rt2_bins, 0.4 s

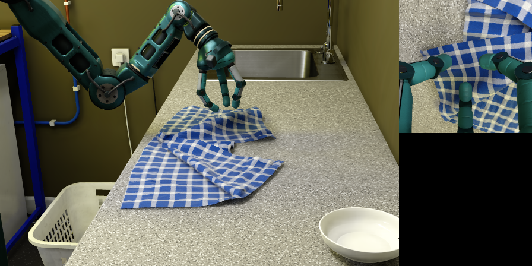R 456 -320 1013, 8 -21 -97, -27 94 -23, 39, tips 0 -28 153, 24 14 152, -24 14 152. Camera -425 -1362 1432, 57 75 -34, 79 -62 -3

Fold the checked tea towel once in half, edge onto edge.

0 183 97 112 161 141 120 186 128 128 128 128 128 128 128 128 128
